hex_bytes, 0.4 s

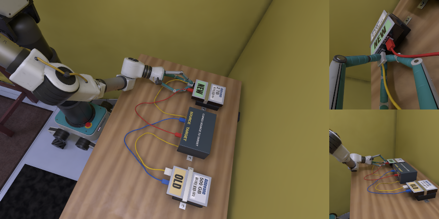R 182 742 551, 96 28 -6, -28 96 3, 1, tips 0 -14 196, 3 1 198, -3 1 199. Camera 781, 7 87 48, 100 -8 0

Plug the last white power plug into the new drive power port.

7E17E78037FE7557D3A2380080D7FC8008008008077F77F3
